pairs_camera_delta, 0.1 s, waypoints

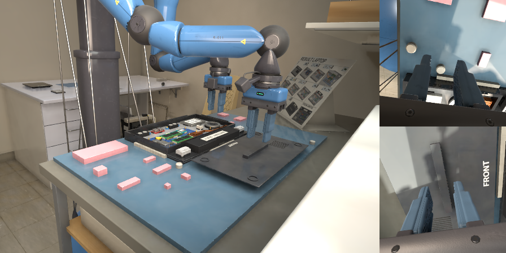R 176 21 649, -5 95 30, -76 -23 61, 32. L 99 -71 973, -5 95 29, 76 23 -60, 34. Base. Camera 277, 5 -95 -30

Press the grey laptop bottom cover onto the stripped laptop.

R: position x=+0 y=+0 z=+0 rotation rx=+0.0 ry=+0.0 rz=-0.2 | L: position x=+0 y=+1 z=+0 rotation rx=+0.2 ry=-0.4 rz=+0.2 | base forward=+0 left=+0 turn_left=+0.0
